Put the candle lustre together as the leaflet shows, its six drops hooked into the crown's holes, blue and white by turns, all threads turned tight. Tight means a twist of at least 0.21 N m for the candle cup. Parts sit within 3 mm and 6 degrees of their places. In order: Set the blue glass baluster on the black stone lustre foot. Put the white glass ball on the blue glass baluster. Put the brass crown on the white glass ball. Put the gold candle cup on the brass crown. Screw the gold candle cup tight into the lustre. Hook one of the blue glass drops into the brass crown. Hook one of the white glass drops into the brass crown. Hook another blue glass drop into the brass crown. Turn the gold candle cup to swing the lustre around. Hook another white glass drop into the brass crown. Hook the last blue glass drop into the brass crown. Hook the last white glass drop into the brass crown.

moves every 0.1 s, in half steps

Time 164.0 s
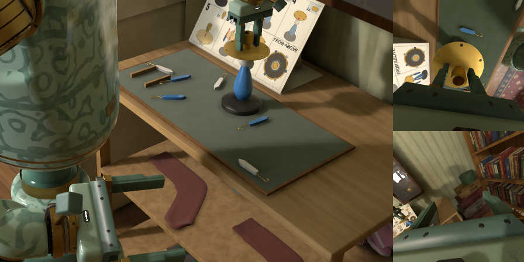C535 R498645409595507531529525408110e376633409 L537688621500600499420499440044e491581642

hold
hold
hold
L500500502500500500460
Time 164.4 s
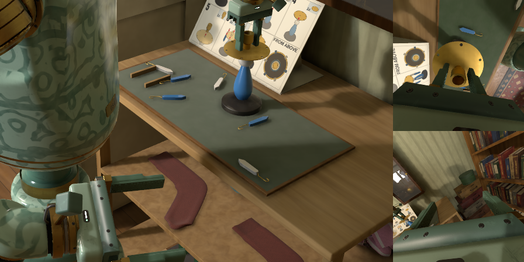C535 R498645409595507531529525408110e376632409 L537688621500600499420499440044e491580642

L500500502500500500460
L500498500500500500468
hold
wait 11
L500498500500500500515
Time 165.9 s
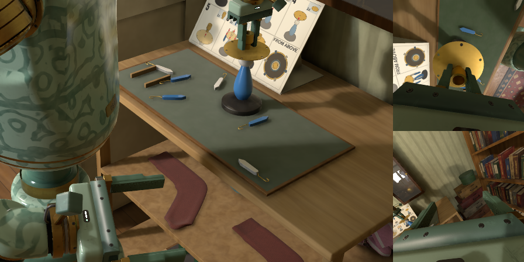C535 R498645409595507531529525408110e376632409 L537688622500600499420499440029e491581642

hold
hold
hold
L500500500500500500460
L500500500500500500460
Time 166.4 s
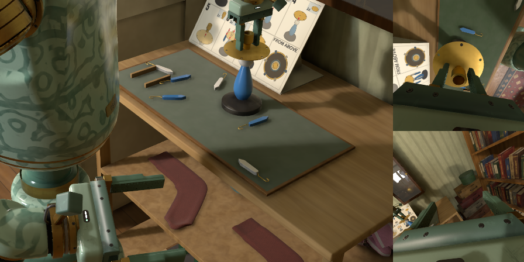C535 R498645409595507531529525408110e376632409 L537687622500600499420499440042e491580642

L498500500500500500460
L500500500500500500490
L500500500500500500490
L500500500500500500490
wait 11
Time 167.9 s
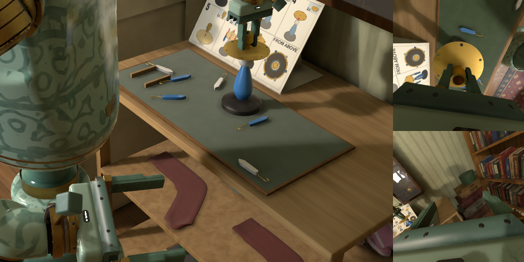C535 R498645409595507531529525408110e376632409 L537687621500600499420499440029e491580642

L500500500500500500515
hold
hold
hold
L498500500500500500460
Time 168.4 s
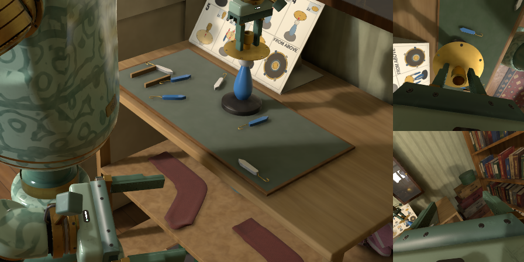C535 R498645409595507531529525408110e376633409 L537688621500600499420499440044e491580642

L498500500500500500460
L500500500500500500460
L500498500500500500490
L500498500500500500490
L500498500500500500490
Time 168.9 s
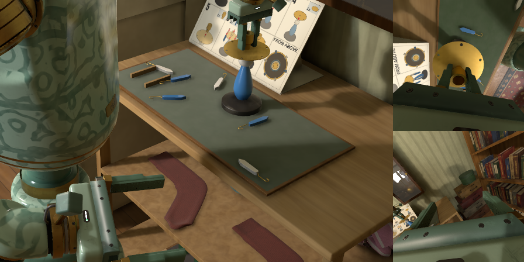C535 R498645409595507531529525408110e376633409 L537688622500600499420499440029e491581642

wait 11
L500498500500500500515
hold
hold
hold
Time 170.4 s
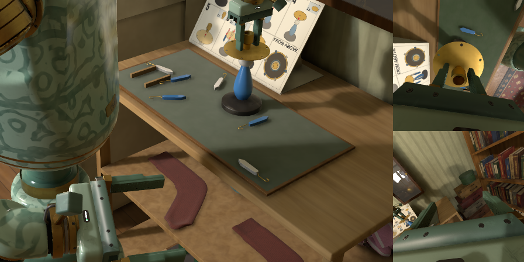C535 R498645409595507531529525408110e376632409 L537687621500600499420499440044e491580642

L498500500500500500460
L498500500500500500460
L500500500500500500461
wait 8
L500502500
hold
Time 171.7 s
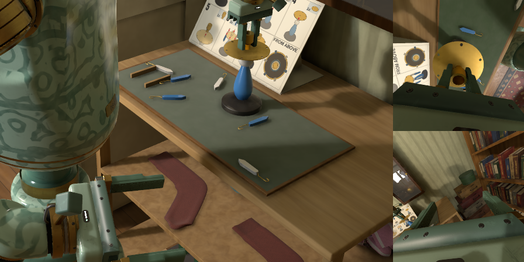C535 R498645409595507531529525408110e376632409 L537687622500600499420499440029e491580642

hold
hold
hold
hold
L500502500500500500515
L500500500
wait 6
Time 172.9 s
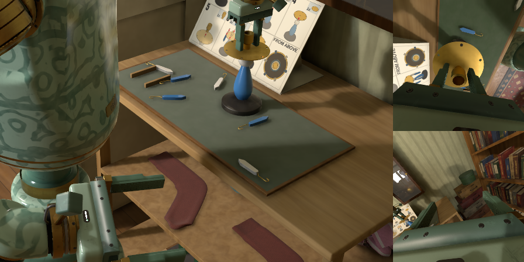C535 R498645409595507531529525408110e376632409 L537688621500600499420499440044e491580642

L500500500500500500460
L500500500500500500460
L500500500500500500471
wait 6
L500500500500500500515
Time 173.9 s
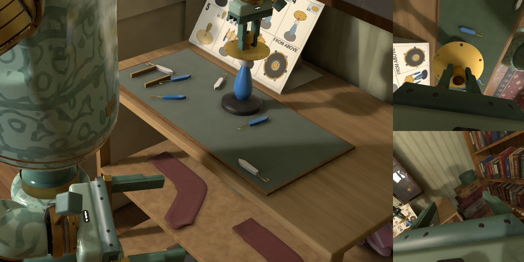C535 R498645409595507531529525408110e376632409 L537688621500600499420499440029e491580642

hold
hold
hold
L498500500500500500460
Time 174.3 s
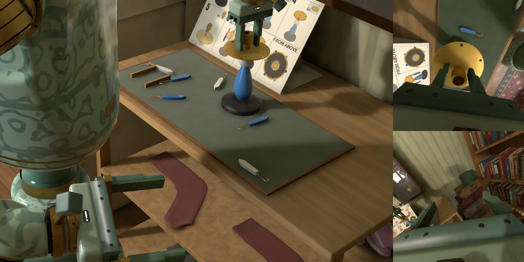C535 R498645409595507531529525408110e376632409 L537688621500600499420499440044e491581642

L498500500500500500460
L500500500500500500471
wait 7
L500502500
hold
hold
L500502500500500500515
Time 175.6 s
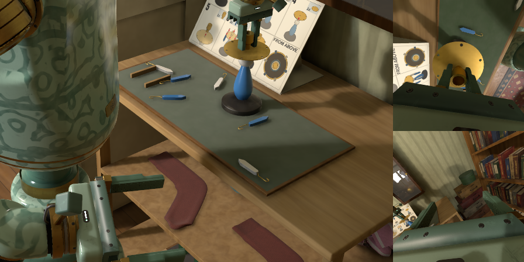C535 R498645409595507531529525408110e376632409 L537688621500600499420499440029e491581642

hold
L500500500
hold
L498498500
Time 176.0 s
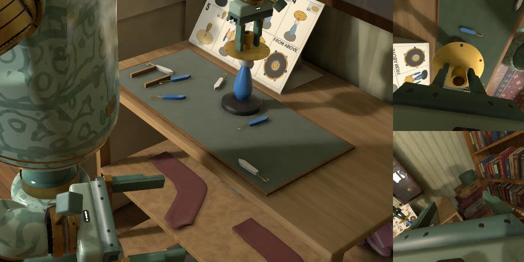C535 R498645409595507531529525408110e376633409 L537688621500600499420499440044e491581642

L498500500500500498460
L500500500500500498460
L500500500500500500464
hold
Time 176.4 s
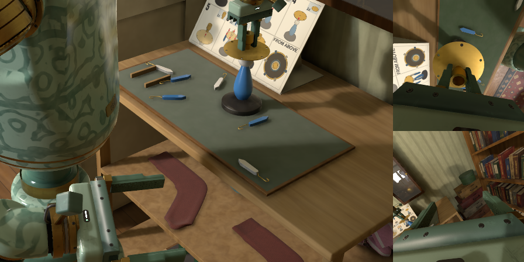C535 R498645409595507531529525408110e376632409 L537688621500600499420500440029e491581642

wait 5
L500502500
hold
hold
hold
L500502500500500500515
L500500500
hold
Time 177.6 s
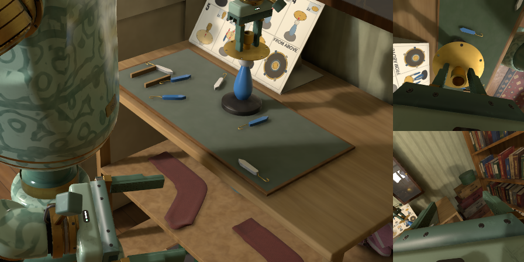C535 R498645409595507531529525408110e376633409 L537688621500600499420500440044e491581642

hold
L498500500500500500460
L500500500500500500460
L500500500500500500471e497506504
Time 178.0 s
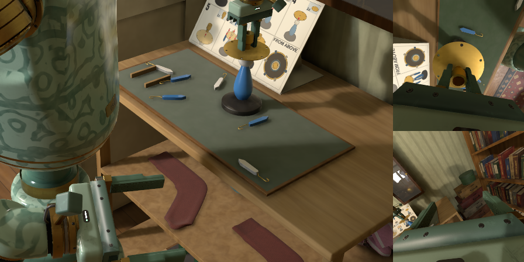C535 R498645409595507531529525408110e376632409 L537688621500600499420500440029e491581642

hold
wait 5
L500502500
hold
hold
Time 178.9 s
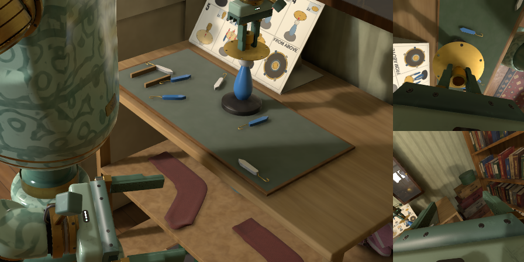C535 R498645409595507531529525408110e376632409 L537688621500600499420500440029e491581643

L500502500500500500515
hold
L500500500
hold
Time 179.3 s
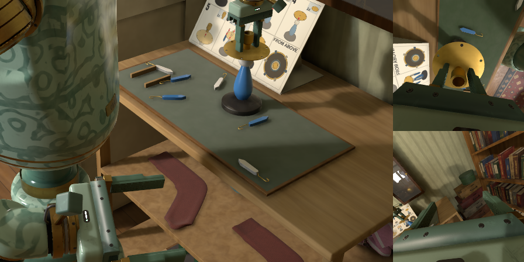C535 R498645409595507531529525408110e376632409 L537688621500600499420500440044e491581643

hold
L498500500
L498500500500500500460
L500500500500500500460
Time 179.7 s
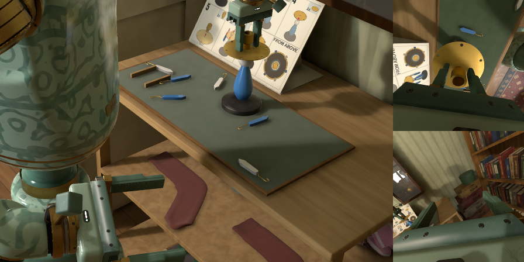C535 R498645409595507531529525408110e376632409 L537688621500600499420500440030e491581643

L500500500500500500470
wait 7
L500502500
hold
hold
hold
L500502500500500500515
